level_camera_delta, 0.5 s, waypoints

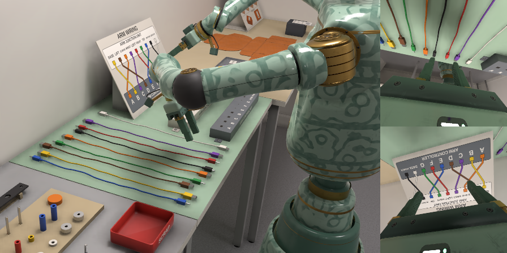R -13 520 1633, -67 69 27, -37 1 -93, 110. L 53 635 1208, 44 88 -16, 35 -1 94, 43. Base. Camera 729, 3 45 89, 100 -7 0

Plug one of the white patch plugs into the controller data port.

R500500500 L585530575490499472484 B500500500
